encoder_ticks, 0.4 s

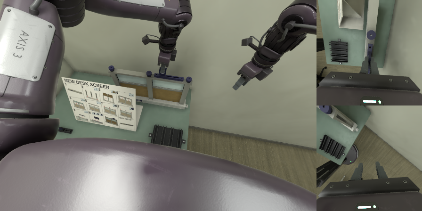R joints 123 45 -125 97 -77 21 97, 508 -272 357, 0 0 -100, 65 -76 0, 38. L joints 113 6 -124 73 -72 29 64, 563 74 325, 0 9 -100, 100 0 0, 5. Torso joints 938. Base. Camera 122 11 770, 47 9 -88, 19 -98 0
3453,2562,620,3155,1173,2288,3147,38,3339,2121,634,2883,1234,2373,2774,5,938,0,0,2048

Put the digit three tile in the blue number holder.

3453,2562,620,3155,1173,2288,3146,38,3322,2179,652,2918,1275,2353,2773,0,938,0,0,2048
